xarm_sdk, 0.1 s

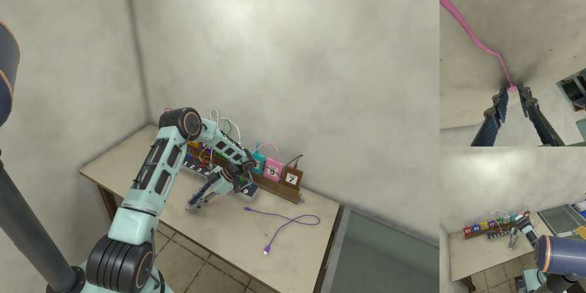R 396 200 25, -62 36 -70, -49 -87 -1, 24. Base. Camera -33 -328 865, 57 53 -62, 70 -71 3
arm.set_servo_cartesian([396.4, 200.1, 25.2, -179.3, 45.9, -29.0])
arm.set_gripper_position(147)
base.move(0.0, 0.0, 0.0)

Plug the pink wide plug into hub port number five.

arm.set_servo_cartesian([396.5, 200.0, 25.3, -179.3, 45.9, -29.0])
arm.set_gripper_position(0)
base.move(0.1, 0.1, 0.0)
